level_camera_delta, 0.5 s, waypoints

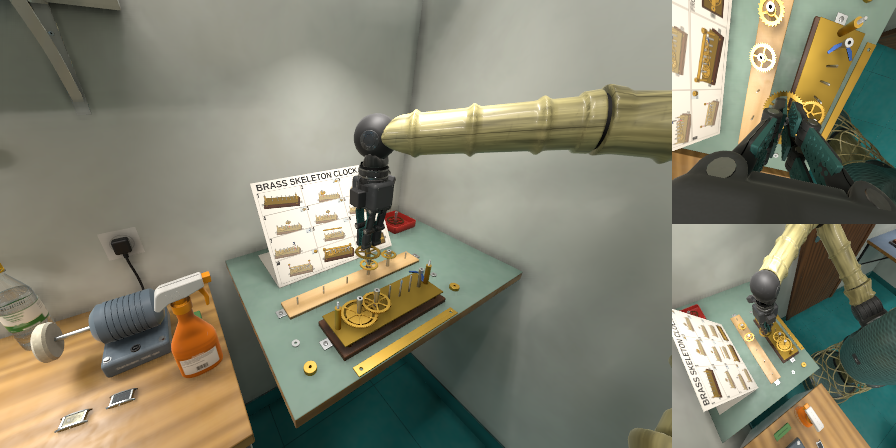R 78 316 537, 0 100 1, 53 1 -85, 6. Base. Camera 1350, 0 46 89, 100 0 0

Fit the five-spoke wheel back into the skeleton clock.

R549514450499500500494 B500500500
